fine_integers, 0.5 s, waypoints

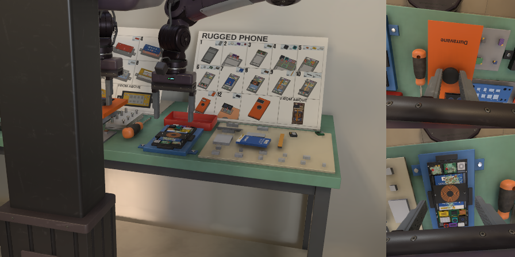R 406 -50 929, 0 0 -100, 1 100 0, 84. L 412 159 952, 0 0 -100, 0 100 0, 28. Base. Camera -723 -377 1283, 92 22 -31, 24 -97 2
40632,-5047,92927,-132,-31399,-16,8432,41151,15853,95245,-8,31379,-2,2810,0,0,0

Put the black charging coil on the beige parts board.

40595,-5275,88376,-135,-31408,-30,8432,41164,15858,95256,-9,31378,1,12,-15,2,1
